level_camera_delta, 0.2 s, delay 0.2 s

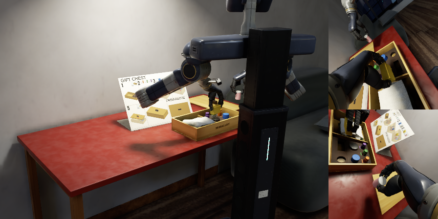R 449 542 1987, -6 100 0, -100 -6 2, 24, tips 16 25 124, 23 64 126, 6 64 125, -10 42 56, -22 42 51. L 281 561 1758, 6 100 2, -71 5 -70, 56, tips 16 -10 124, 24 -80 125, 6 -81 125, -11 -42 56, -22 -42 51. Base. Camera 1452, 0 31 95, 100 0 0

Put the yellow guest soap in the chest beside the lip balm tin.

R501500500500500500485t501512497i499494498m501494498r500499500l501499500 L551537509501511499485t500488499i500506499m500506499r500500500l501501501 B500500500
